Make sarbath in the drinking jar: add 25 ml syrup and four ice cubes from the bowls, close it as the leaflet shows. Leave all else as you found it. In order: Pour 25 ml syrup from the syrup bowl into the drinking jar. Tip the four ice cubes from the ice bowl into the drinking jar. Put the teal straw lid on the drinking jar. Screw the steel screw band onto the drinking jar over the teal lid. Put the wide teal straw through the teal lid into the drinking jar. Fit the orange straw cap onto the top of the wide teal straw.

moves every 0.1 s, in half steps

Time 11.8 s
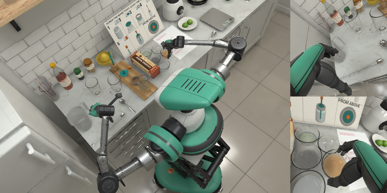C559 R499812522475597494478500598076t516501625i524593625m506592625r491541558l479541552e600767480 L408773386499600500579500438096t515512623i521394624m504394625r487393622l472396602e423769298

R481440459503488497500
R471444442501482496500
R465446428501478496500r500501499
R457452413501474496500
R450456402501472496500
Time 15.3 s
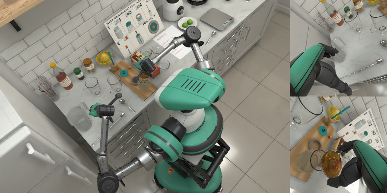C559 R465784462523595521431500573076t516501625i524593625m506592625r490542556l478542551e534748491 L408773386499600500579500438096t515512623i521394624m504394625r488393622l472396602e423769298

R497498497508500491500e486474485
R497496497509500492500
R497498497507500493500e488478487
R499498499504500496500e498478490
Re504480493
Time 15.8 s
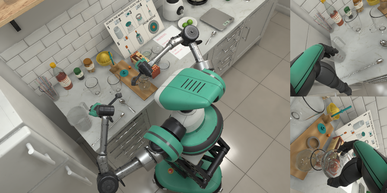C559 R464784461529592527431500573076t516501625i524593625m506591625r490542556l478542551e531741487 L408773386499600500579501438096t515512623i521394624m504394625r488393622l472396602e423769298

hold
hold
hold
hold
hold
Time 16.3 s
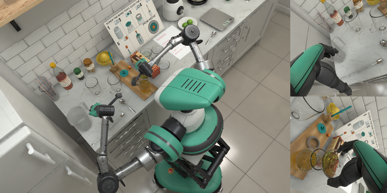C559 R464784461529592527431500573076t516501625i524593625m506591625r490542556l478542551e532740487 L408773386499600500579500438096t515512623i521394624m504394625r488393622l472396602e423769298

hold
hold
hold
Re503492497
hold
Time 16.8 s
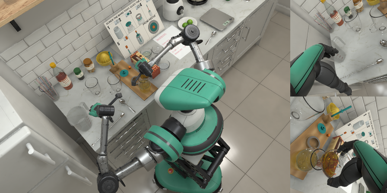C559 R464784461529592527431500573076t516501625i524593625m506591625r490542556l478542551e532740487 L408773386499600500579500438096t515512623i521394624m504394625r487393622l472396602e423769298

R501498499499500501500e508484494
R503500500493500507500e523484499
R504498504488500513500e539488505
R506498505480500520500
R507500507476500524500
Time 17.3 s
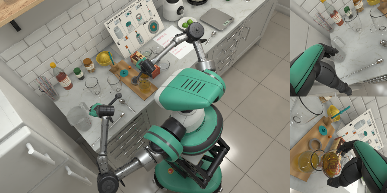C559 R465784461521596519431500573076t516501625i524593625m506591625r490542556l478542551e539738488 L408774386500600500579500438096t515512623i521394624m504394625r488393622l472396602e423769298

R507500507475500526500
R509500508476500527500
R510500509477500525500
R512500511476500524500
R515496513477500523500
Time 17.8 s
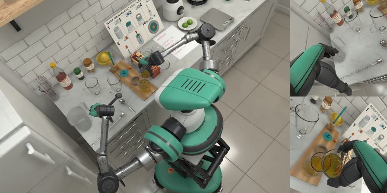C559 R466785463497600498431500573076t516501625i524593625m506592625r490542556l478542551e556747493 L408773386499600500579500438096t515512623i521394624m504394625r488393622l472396602e423769298

R519496517480500520500
R516494515485500516500
R512496511491500510500
R506498505
R501500501499500501500
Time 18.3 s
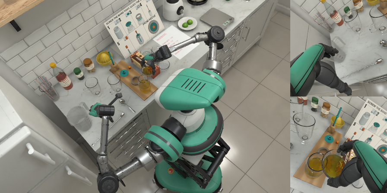C559 R469784466485598486431500573076t516501625i524593625m506592625r490542556l478542551e568754494 L408773386499600500579500438096t515512623i521394624m504394625r488393622l472396602e423769298

hold
hold
hold
hold
hold
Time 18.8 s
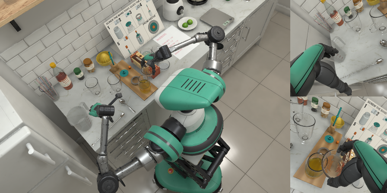C559 R469784466485598486431500573076t516501625i524593625m506592625r490542556l478542551e569754494 L408773386499600500579500438096t515512623i521394624m504394625r488393622l472396602e423769298

hold
hold
R506498508500502500500
R514500518500506500500
R525504535499510501500
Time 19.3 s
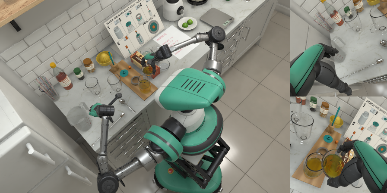C559 R470784467485598486433500574076t516501625i524593625m506592625r490542556l478542551e570755494 L408773386499600500579500438096t515512623i521394624m504394625r488393622l472396602e423769298

R536510550499514501500
R548516569499518501500
R557520583499522501500
R562526590499526501500
R564534594499528501500
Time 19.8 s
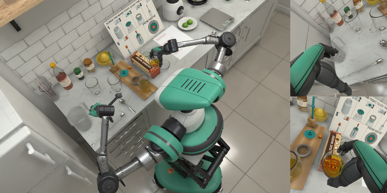C559 R483789486480597488447500585076t516501625i524593625m506591625r490542556l478542551e587765489 L408773386499600500579500438096t515512623i521394624m504394625r487393622l472396602e423769298

R564540594499528501500
R562544593499528501500
R561550588499526501500
R556554582500524503500
R547556568501522501500e531522471 Le501500499
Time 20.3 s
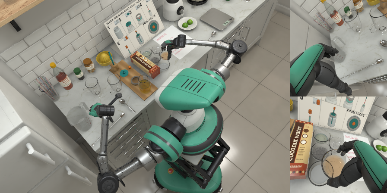C559 R499802510476597491469501595076t516501625i524593625m506591625r490542556l478542551e602772479 L408773386499600500579500438096t515512623i521394624m504394625r488393622l472396602e423769298

R537558554500518500500
R525556538500512500500
R517556523500508500500
R508548509
R503540503
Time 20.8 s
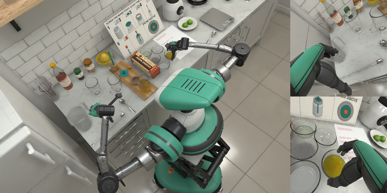C559 R505817520475597493479501598076t516501625i524593625m506591625r490542556l478542551e606775475 L408773386499600500579500438096t515512623i521394624m504394625r487393622l472396602e423769298

R500530500
R500522500
R500510500
R501504499
hold
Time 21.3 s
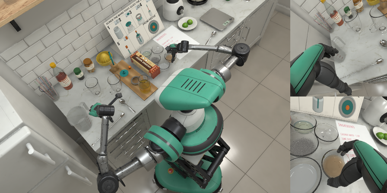C559 R505822520475597494479501598076t516501625i524593625m506591625r490542556l478542551e606775475 L408773386499600500579500438096t515512623i521394624m504394625r488393622l472396602e423769298

hold
hold
hold
hold
hold
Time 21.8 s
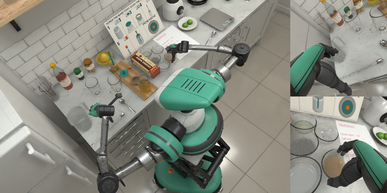C559 R506822520475597494479501598076t516501625i524593625m506591625r490542556l478542551e606775475 L408773386499600500579500438096t515512623i521394624m504394625r488393622l472396602e423769298

hold
hold
hold
hold
hold
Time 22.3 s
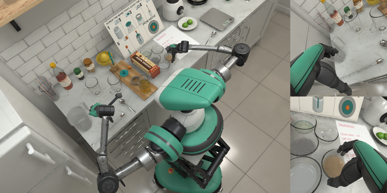C559 R506822520475597494479501598076t516501625i524593625m506591625r490542556l478542551e606775475 L408773386499600500579500438096t515512623i521394624m504394625r488393622l472396602e423769298

hold
hold
hold
hold
hold
